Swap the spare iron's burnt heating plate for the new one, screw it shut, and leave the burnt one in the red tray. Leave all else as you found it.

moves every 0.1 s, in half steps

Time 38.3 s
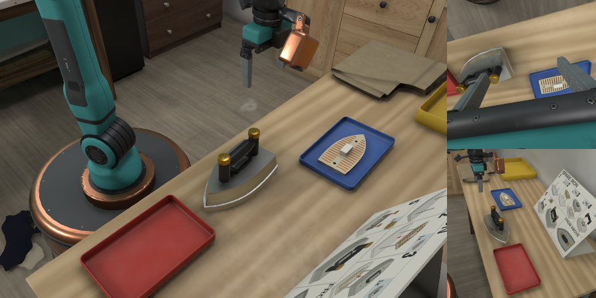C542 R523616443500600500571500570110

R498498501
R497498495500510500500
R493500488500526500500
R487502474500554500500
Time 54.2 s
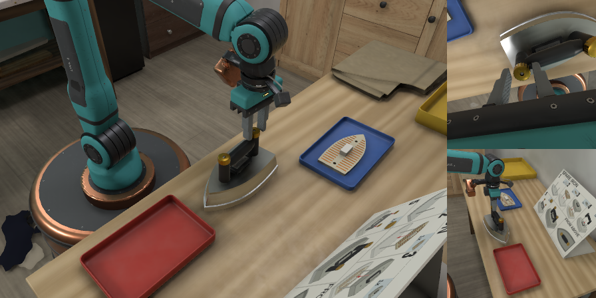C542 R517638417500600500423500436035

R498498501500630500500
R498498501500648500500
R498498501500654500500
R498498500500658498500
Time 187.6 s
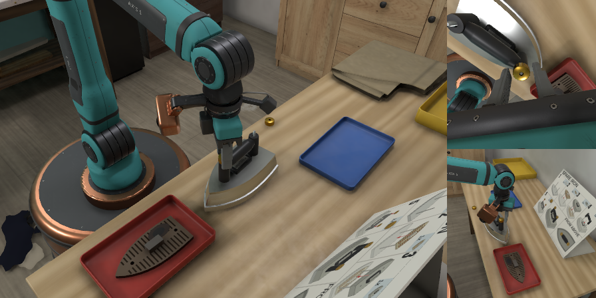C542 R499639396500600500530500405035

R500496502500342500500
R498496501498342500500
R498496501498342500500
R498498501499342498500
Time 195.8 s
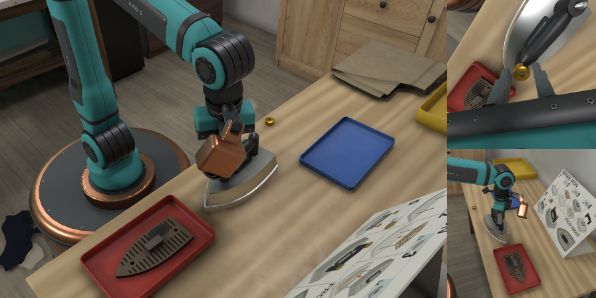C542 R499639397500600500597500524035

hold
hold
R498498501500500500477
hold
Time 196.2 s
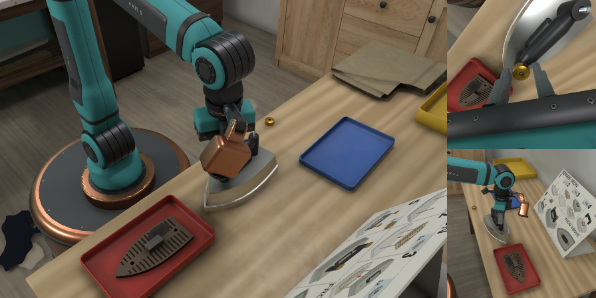C542 R500639396500600500596500528033

hold
hold
R498498501500508500500
R498498501500546500500
R498498501500590500500
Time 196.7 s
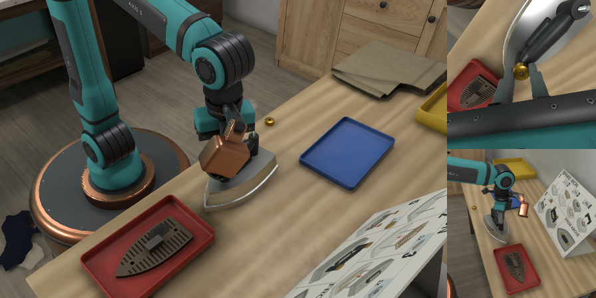C542 R499639396500600500596500527024

R498498501500624500500
R500498502500642500500
R500498502500648500500
R500498502500650500500
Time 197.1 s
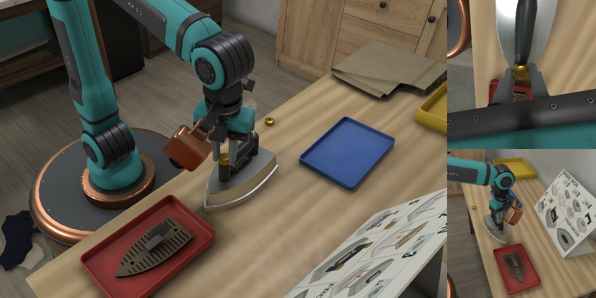C542 R499639396500600500590500456024

R500498502500650500500
R500498502500650500500
R500498502500650500500
R500498502500652500500
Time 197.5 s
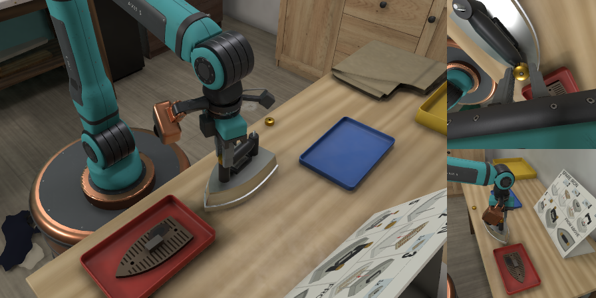C542 R499639396500600500531500405024

R500498502500652500500
R500498502500644500500
R500498502500606500500
R500498502500564500500
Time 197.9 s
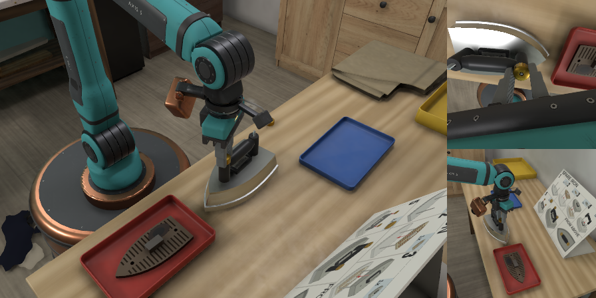C542 R499639396500600500458500409024

hold
hold
hold
hold
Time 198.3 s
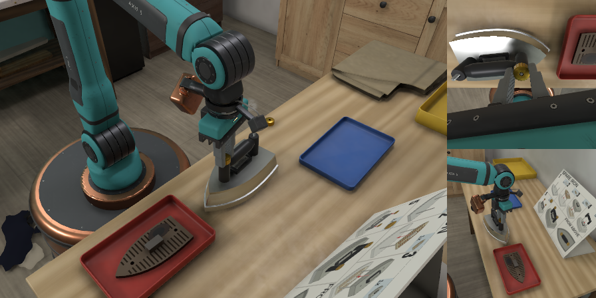C542 R499639396500600500448500415024

R498498501500502498516
hold
hold
hold
R500494500
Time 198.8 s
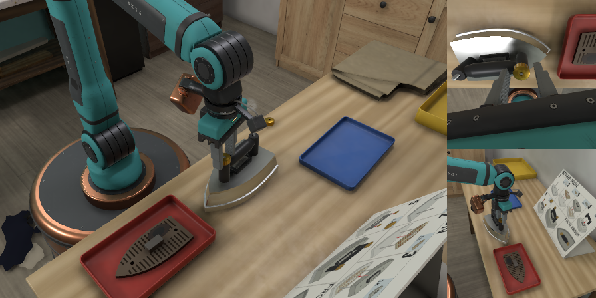C542 R499639397500600500447500415040

R500478502
R501462504500496500500
R509452523500472500500
R519456541500442500500
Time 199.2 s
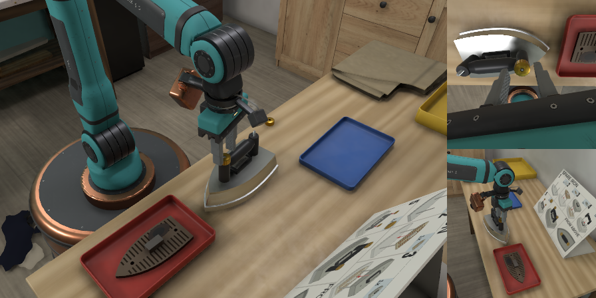C542 R500635397500600500450500414040

R532470565500410500500
R539486579500390500500
R543498588500378500500
R544502592500374500500
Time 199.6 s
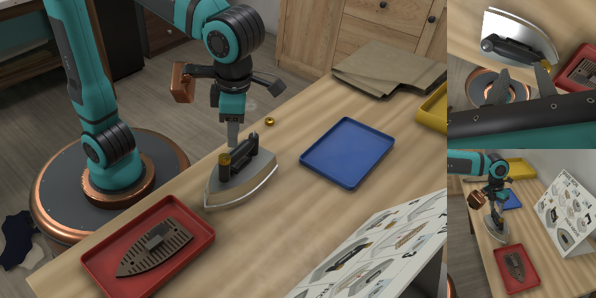C542 R504632406500600500491500400040

R544504594500372500500
R544504594500372500500
R544506592500370500500
R545508590500370498500
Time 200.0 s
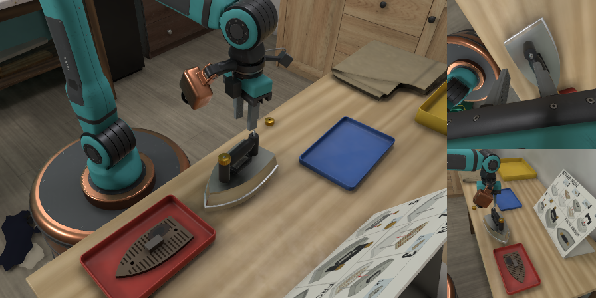C542 R512633422499600500562500422040

R543512590500372498500
R541516588500372498500
R540522585500372498500
R538528583500372498500
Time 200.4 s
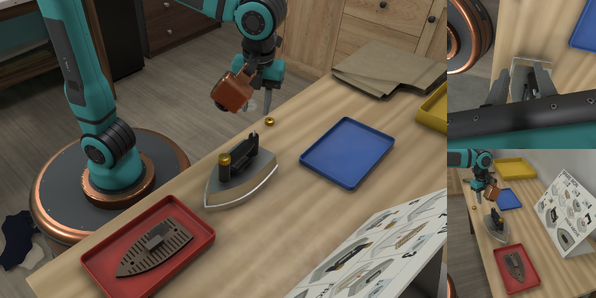C542 R518635433500600500596500471040

R537534578500372500500
R536540576500372500500
R534548574500372500500
R533554571502372499500
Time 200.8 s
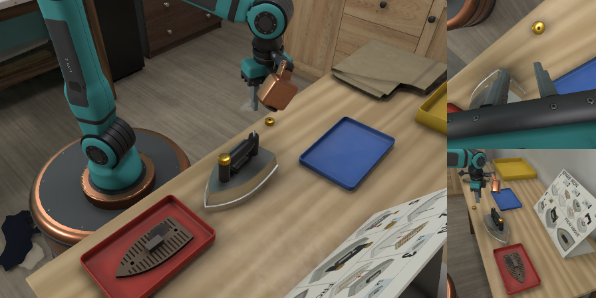C542 R525641447499600499589501545040

R532558567502372499500
R529560562502378499500
R525556553500396498500
R518544539500420498500
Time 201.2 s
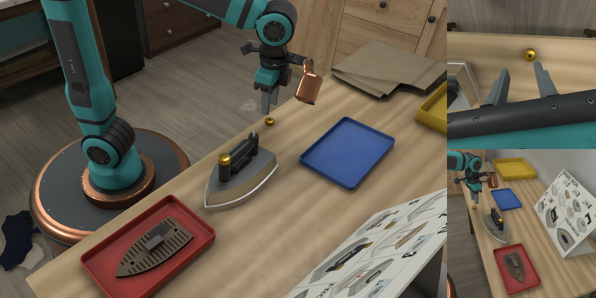C542 R530650457499600500543500590040

R511528525500450498500
hold
hold
hold
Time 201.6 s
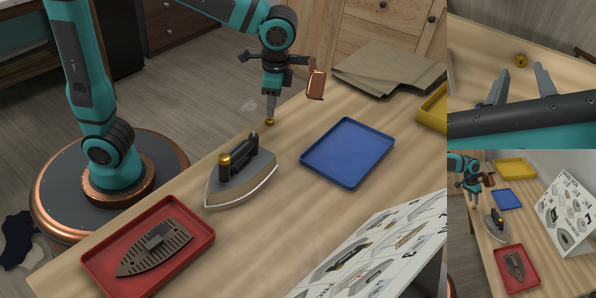C542 R531654460500600500522500597040

hold
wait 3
R497496497
hold
hold
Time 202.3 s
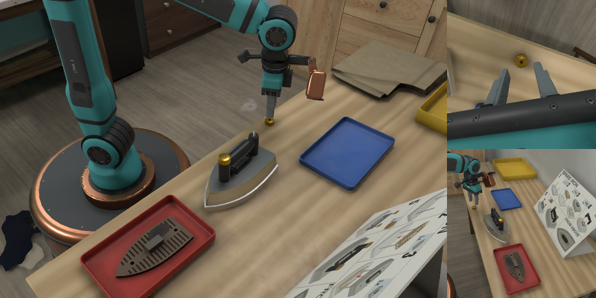C542 R531654460500600500522500597040

hold
hold
R498514501
R496528501
R496544501
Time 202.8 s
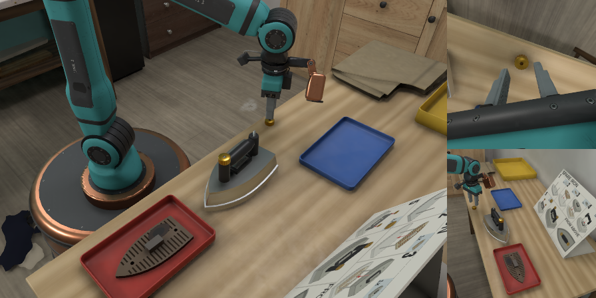C542 R531656460500600500522500597040

R496548501
R498544501
R498534501
R498522501
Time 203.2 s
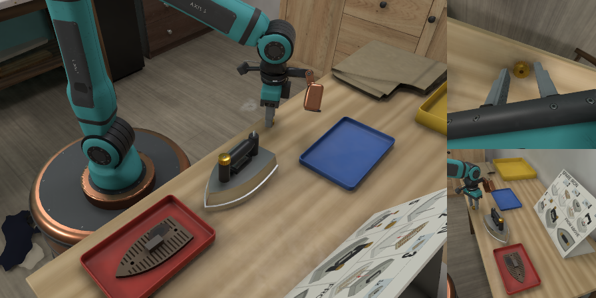C542 R531663460500600500522500597040

hold
hold
R498498500
R498496500500498500473
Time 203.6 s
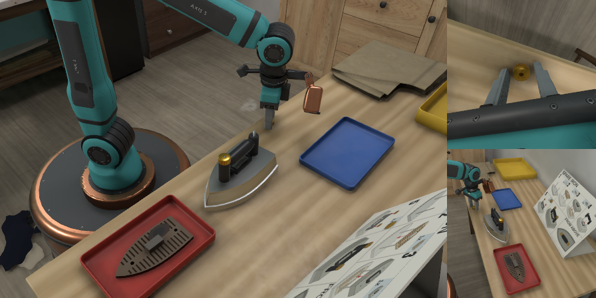C542 R531664460500600500522500597040

hold
hold
hold
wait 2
R498476500
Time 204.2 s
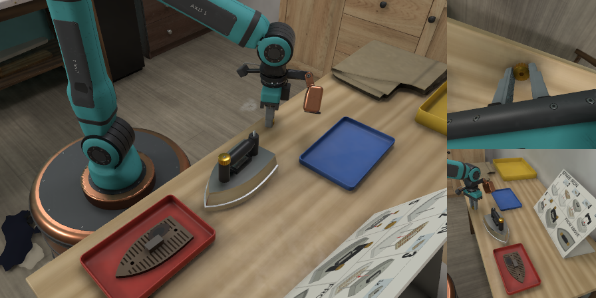C542 R531664460500600500521500598024

R497454497500496500500
R491430484500474500500
R487418468500446500500
R481418450500412500500
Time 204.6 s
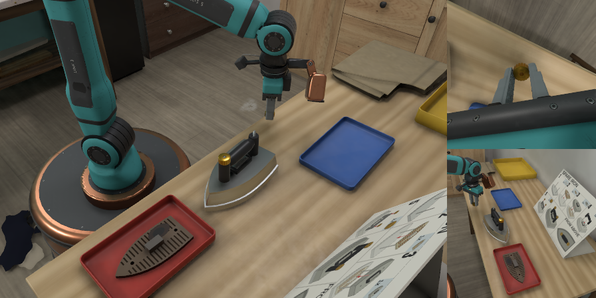C542 R530655457500600500506500600024

R476426437500388500500
R474434428500374500500
R471442423500366500500
R471444421500364500500
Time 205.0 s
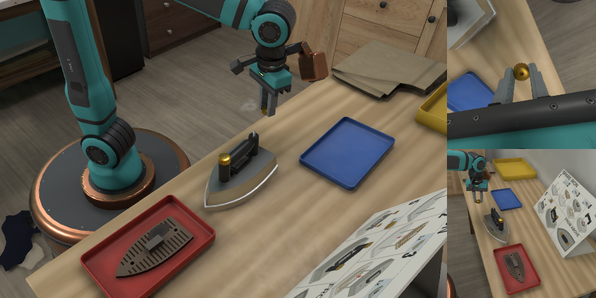C542 R527646448500600500452500588024

R471444421500362500500
R471442421498362500500
R471442423498362500500
R471442423498362500500
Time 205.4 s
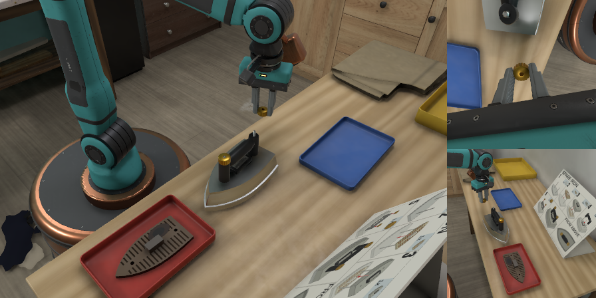C542 R522636434501600500403501524024

R471442421498362501500
R471444421498364501500
R473446424498368501500
R476454437500386502500
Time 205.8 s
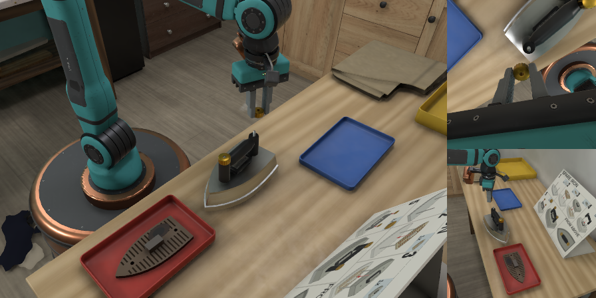C542 R519629424501600500408501462024

R481462450500410502500
R487476468500444502500
hold
hold
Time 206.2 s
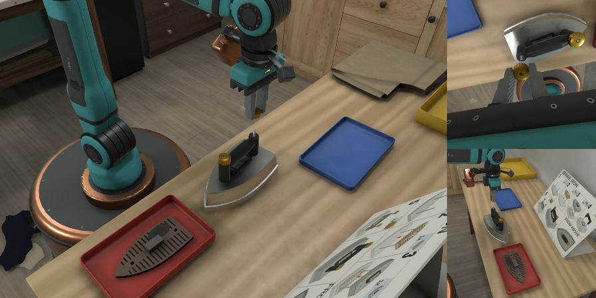C542 R516625417500600500430500429024

hold
hold
hold
R498514501
R500532502
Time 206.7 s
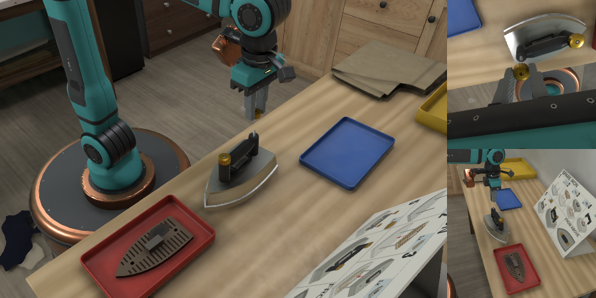C542 R516625417500600500430500429024

R500550502
R500558502
R500550502499498498500
R498540501
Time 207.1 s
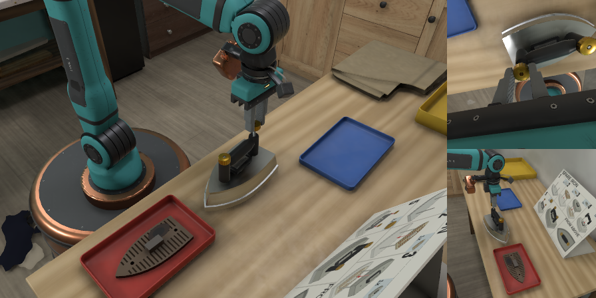C542 R516633417500600500430500428024

R498528501
R498524501500508500500
R498516501500546500500
R498508501502592500500
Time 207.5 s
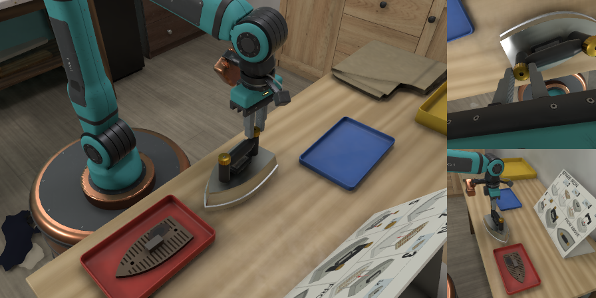C542 R516638417500600500423500436024

R498502501500630500500
R498500501500648500500
R498500501500656500500
R498500501500658498500
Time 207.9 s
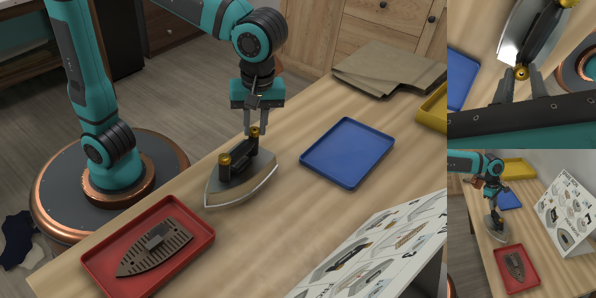C542 R516638417500600500400500507024

R498500501500658498500
R500500502500658498500
R500500502500658498500
R500500502500658498500
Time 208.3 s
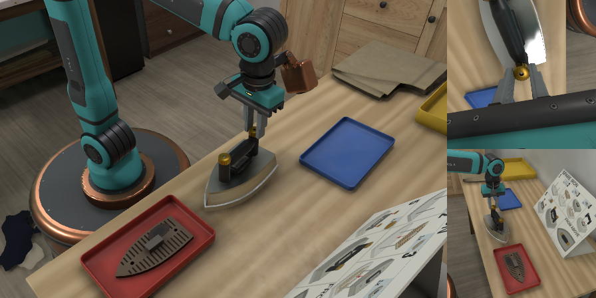C542 R516638417500600500438500578024

R500500502500658498500
R500500502500658498500
R500500502500658498500
R500500502500658500500
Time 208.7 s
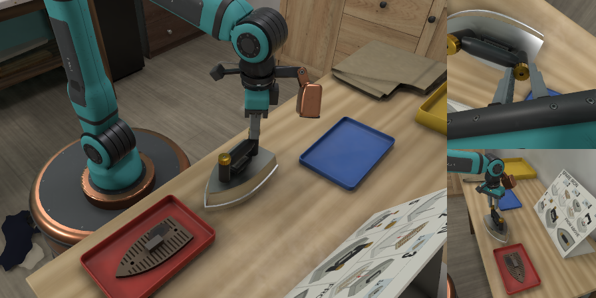C542 R516638417500600500506500600024

R500500502500660500500
R500500502500660500500
R500500500500660500500
R500500500500658500500
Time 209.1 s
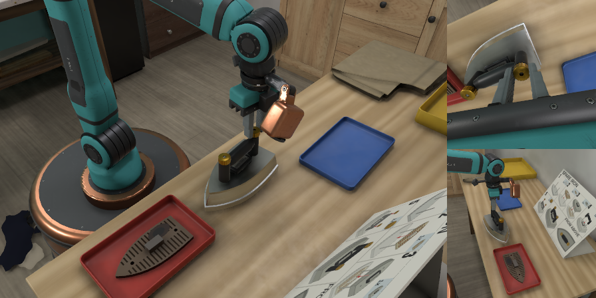C542 R516638418500600500585500553024

R498500500500658500500
R498500500500658500500
R498500500500658500500
R498500501500658500500
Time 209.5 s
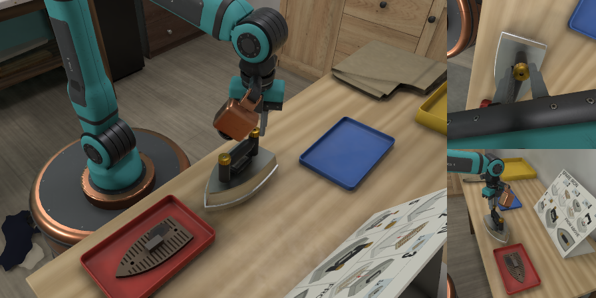C542 R516638418500600500596500473024

R498500501500658500500
R498500501500658500500
R498500501500658500500
R498500501500660500500
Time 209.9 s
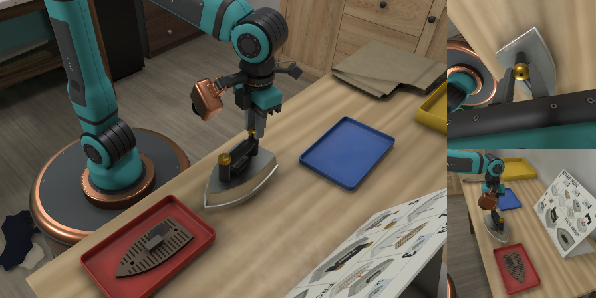C542 R516638418500600500545500411024

R498500500500660500500
R498500500500652500500
R498500500500612500500
R498500501500566500511
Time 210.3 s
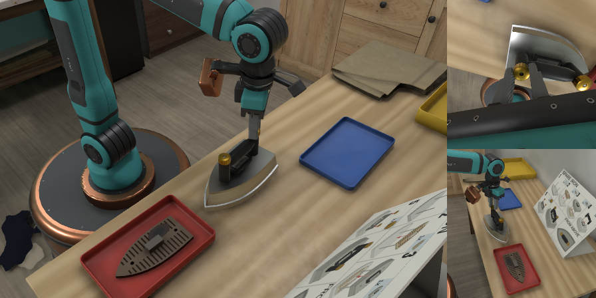C542 R516638417500600500473500404026

hold
hold
hold
R498498500500494498500
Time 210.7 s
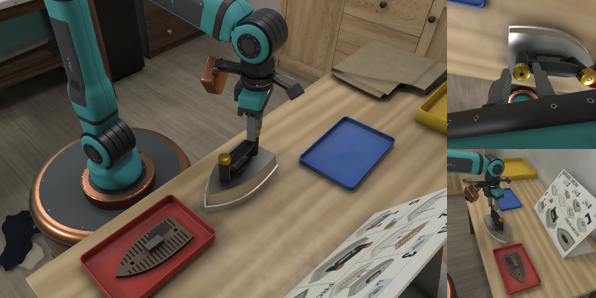C542 R516638418500600500466500406035

R498498500500454498500
R498498500500408500500
R498496501498370500500
R500496502498352500500
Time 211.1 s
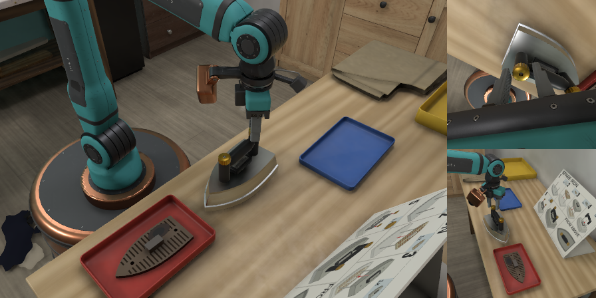C542 R516638417500600500511500401035

R500496502498346500500
R498498501500342500500
R498498501500342500500
R498498501498342500500
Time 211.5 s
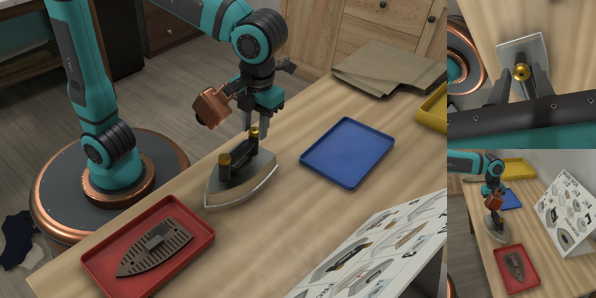C542 R516638418500600501581500441035

R498498500498342500500
R498498500498342500500
R498498500498342500500
R498498501500342500500
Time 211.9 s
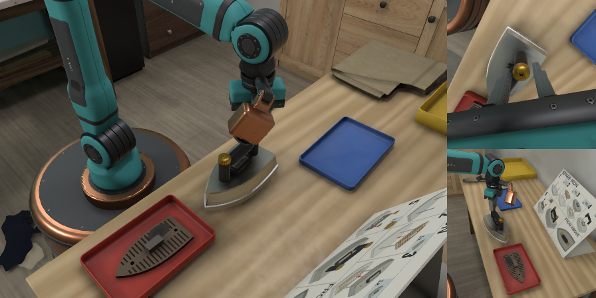C542 R516638417500600500599500510035

R498496501500342500500
R498496501500344500500
R500498500500344498500
R500498502500344498500
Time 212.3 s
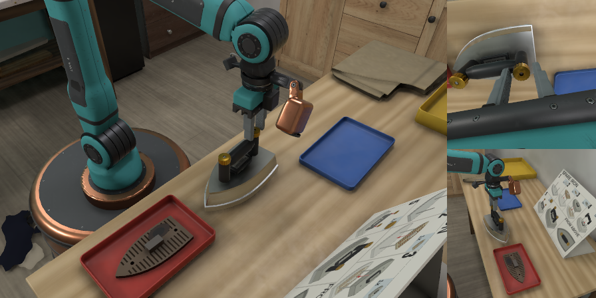C542 R516638417500600500551500586035

R498498501500342498500
R498498501500342500500
R498498500500342500500
R498498500500342500500
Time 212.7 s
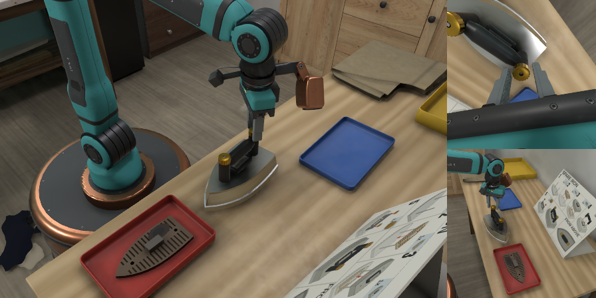C542 R516638418500600500470500595035

R498498500500342500500
R498496501500342500500
R498496501500342500500
R498498501500342500500
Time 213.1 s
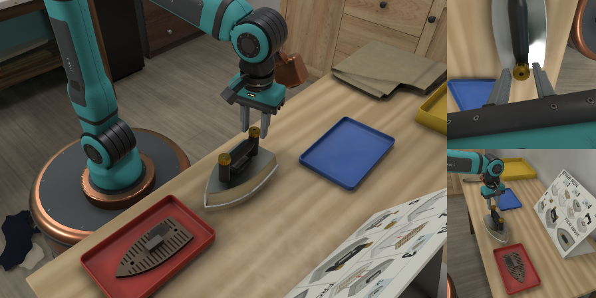C542 R516638418500600500409500541035

R498498500500342500500
R498498500500342500500
R500498500500344500500
R500498502500350502500
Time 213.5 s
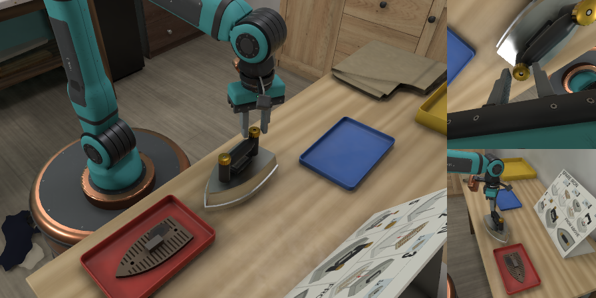C542 R516638417501600500405501469035

R500498502500390502500
R498498501500434502500
hold
hold
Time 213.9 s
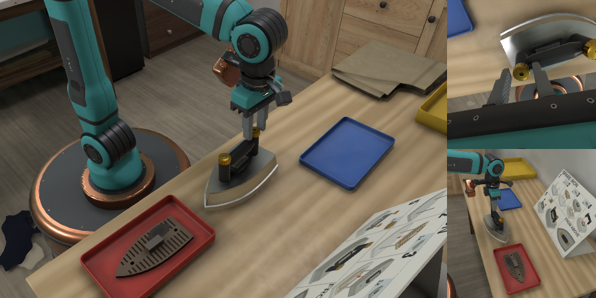C542 R516638418500600500430500428035

hold
hold
R498498500500500500477
hold
hold
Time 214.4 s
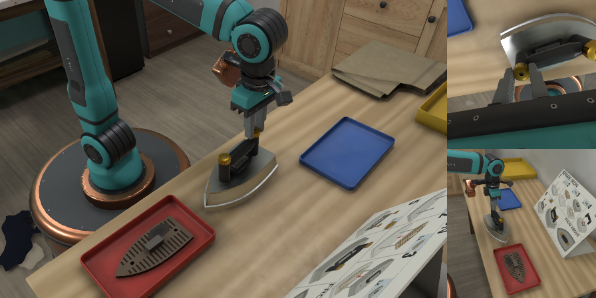C542 R516638418500600500431500428024

hold
R498498500500508500500
R498498501500546498500
R498498501500592498500
R498498501500630498500
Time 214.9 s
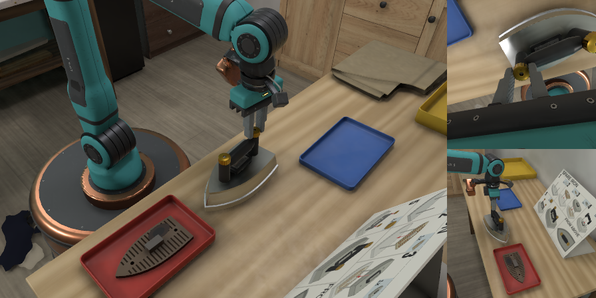C542 R516638418500600500419500441024

R498498500500648498500
R498498500500656498500
R498498500500658498500
R498498500500658498500
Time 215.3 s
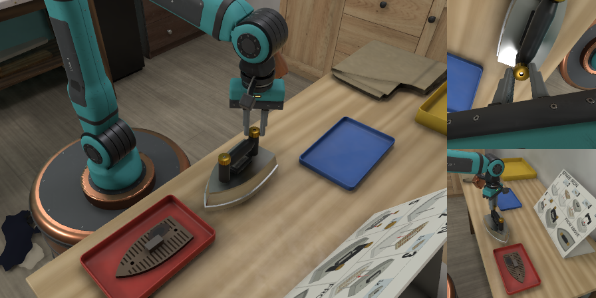C542 R516638418500600500402500517024

R498498500500658500500
R498498500500658500500
R498498500500658500500
R498498501500658500500
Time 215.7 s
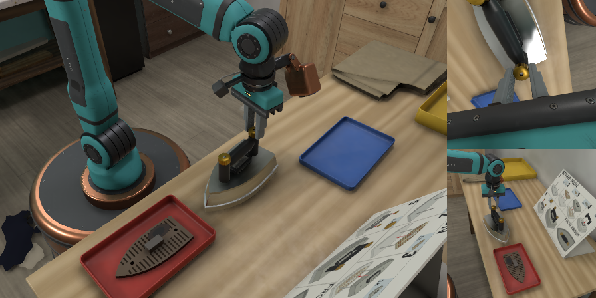C542 R516638417500600500438500579024

R498498501500656500500
R498498501500656500500
R498498501500658500500
R498498501500658500500
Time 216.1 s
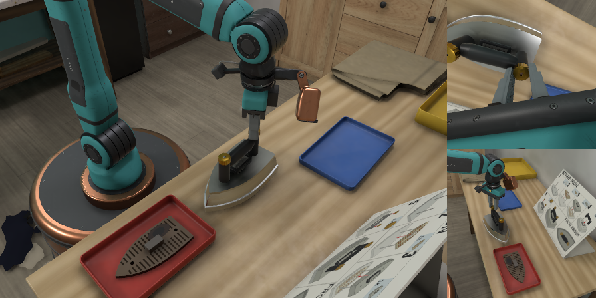C542 R516638417500600500527500596024

R498498501500658500500
R498498501500658500500
R498498501500658500500
R498498501500658500500
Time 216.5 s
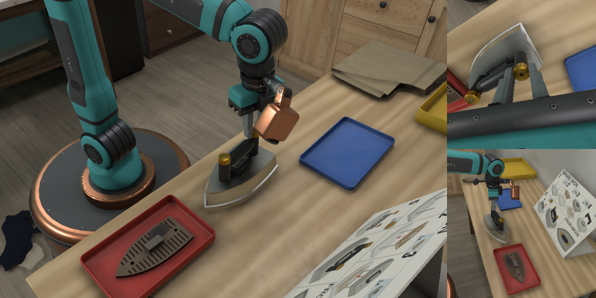C542 R516638417500600500590500544024

R498498501500658500500
R498498501500658500500
R498498501500658500500
R498498501500658500500
